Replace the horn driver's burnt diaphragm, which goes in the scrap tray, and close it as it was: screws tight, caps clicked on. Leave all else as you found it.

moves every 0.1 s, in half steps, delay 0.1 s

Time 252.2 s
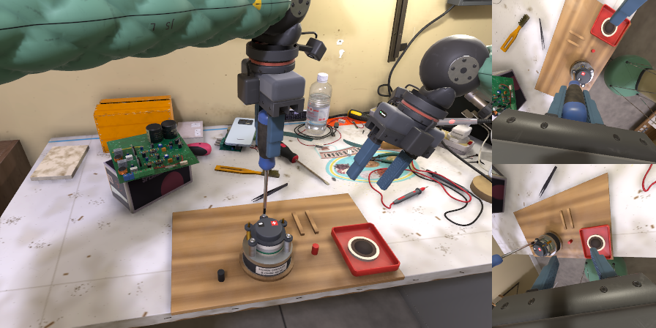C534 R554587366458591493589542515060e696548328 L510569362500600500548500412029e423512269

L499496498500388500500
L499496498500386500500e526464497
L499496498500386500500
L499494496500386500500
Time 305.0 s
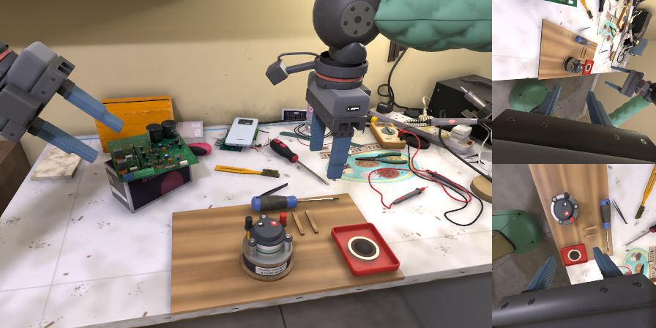C534 R533573360500600500484500599070e659519346 L455557347570571512570429512050e376537222

done
